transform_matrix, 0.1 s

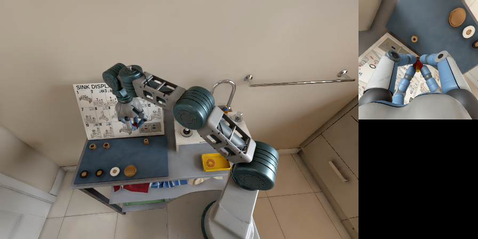R 480 326 159, 0 -1 -100, 9 100 -1, 18, tips 0 -19 156, 18 0 157, 0 18 157, -19 0 157. Base. Head -5 50. Camera 17 157 727, 64 -6 -77, -9 -100 0
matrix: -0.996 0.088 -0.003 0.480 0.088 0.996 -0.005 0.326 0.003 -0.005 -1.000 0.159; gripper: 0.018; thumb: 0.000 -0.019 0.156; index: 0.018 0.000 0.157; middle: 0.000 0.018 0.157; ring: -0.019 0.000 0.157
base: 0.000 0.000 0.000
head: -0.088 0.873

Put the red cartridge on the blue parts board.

matrix: -0.966 0.259 -0.004 0.476 0.259 0.966 -0.004 0.364 0.003 -0.005 -1.000 0.146; gripper: 0.003; thumb: 0.000 0.001 0.145; index: -0.017 0.000 0.132; middle: -0.001 -0.016 0.132; ring: 0.014 0.000 0.135
